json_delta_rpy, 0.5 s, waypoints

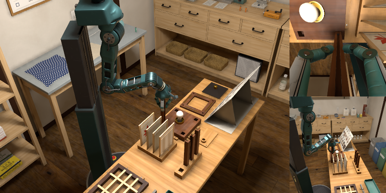R 333 -6 179, -1 1 -100, -92 -40 0, 21, tips 0 -18 153, 18 10 153, -15 9 152. Base. Camera 342 -1400 1407, -6 77 -63, 100 4 -5

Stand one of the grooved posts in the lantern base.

{"arm": {"position": {"x": 0.1, "y": -0.2, "z": -10.2}, "rotation": {"roll": -0.3, "pitch": -0.5, "yaw": 0.0}, "grip": 0.04, "thumb": {"thumb_x": 0.0, "thumb_y": 10.3, "thumb_z": -5.0}, "index": {"index_x": -11.8, "index_y": -8.9, "index_z": -5.9}, "middle": {"middle_x": 10.0, "middle_y": -4.5, "middle_z": -4.5}}, "base": {"forward": 0.0, "left": 0.0, "turn_left": 0.1}}
